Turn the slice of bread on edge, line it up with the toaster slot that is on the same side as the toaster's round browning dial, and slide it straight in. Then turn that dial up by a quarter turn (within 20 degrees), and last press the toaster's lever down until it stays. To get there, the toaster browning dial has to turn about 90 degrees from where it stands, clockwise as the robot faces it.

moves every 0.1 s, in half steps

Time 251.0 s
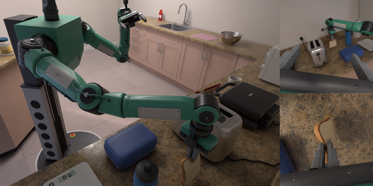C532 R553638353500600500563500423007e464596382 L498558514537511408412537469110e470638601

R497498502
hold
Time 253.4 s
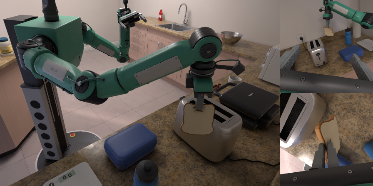C532 R554591370518598511482514403007e464583379 L498558514537511408412537469110e471638601

R527474547508534497500
R534488552506534495500
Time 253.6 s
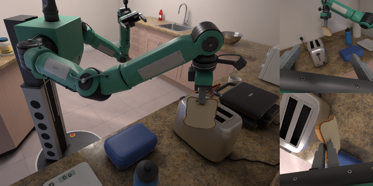C532 R558589375520597511470517406007e466582382 L498558514537511408412537469110e471638601

R539496556508534494500
R541498559508536494500
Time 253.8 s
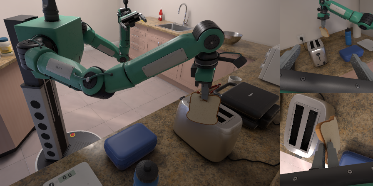C532 R562589380523597511461519410007e468582385 L498558515537511408412537469110e471638601

R543500561506536495500
R543502561508536494500
